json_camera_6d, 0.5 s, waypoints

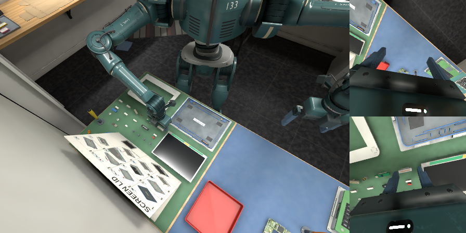R -68 49 836, 5 47 88, 80 52 -32, 49. L 433 29 541, 4 47 88, 97 18 -14, 110. Base. Camera 802, -4 -47 -88
{"right": {"position": [-0.068, 0.049, 0.836], "rotation": [0.604, -0.715, 0.353, 0.795, 0.516, -0.319], "gripper": 0.049}, "left": {"position": [0.433, 0.029, 0.541], "rotation": [0.229, -0.863, 0.451, 0.973, 0.182, -0.145], "gripper": 0.110}, "base": [0.000, 0.000, 0.000]}

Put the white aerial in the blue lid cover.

{"right": {"position": [-0.075, 0.052, 0.847], "rotation": [0.604, -0.716, 0.351, 0.796, 0.516, -0.316], "gripper": 0.049}, "left": {"position": [0.433, 0.030, 0.542], "rotation": [0.229, -0.863, 0.451, 0.973, 0.182, -0.145], "gripper": 0.110}, "base": [0.000, 0.000, 0.000]}
